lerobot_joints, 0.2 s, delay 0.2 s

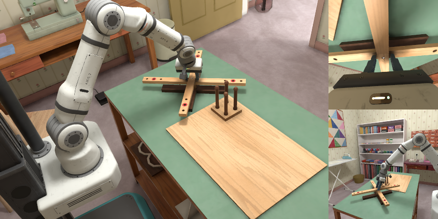R joints -10 32 103 29 30 -63, 641 155 80, 25 29 -93, -76 65 0, 42. Torso joints 415. Base. Camera 115 -828 873, 26 71 -65, 88 -45 -14
{"j1.pos": -9.7, "j2.pos": 32.4, "j3.pos": 102.9, "j4.pos": 28.7, "j5.pos": 30.4, "j6.pos": -62.9, "grip.pos": 38, "t1.pos": 415.2, "forward.pos": 0.0, "left.pos": 0.0, "turn_left.pos": 0.0}

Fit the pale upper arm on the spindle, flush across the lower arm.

{"j1.pos": -10.1, "j2.pos": 31.6, "j3.pos": 101.5, "j4.pos": 26.9, "j5.pos": 32.2, "j6.pos": -60.5, "grip.pos": 38, "t1.pos": 415.3, "forward.pos": 0.1, "left.pos": 0.0, "turn_left.pos": 0.0}
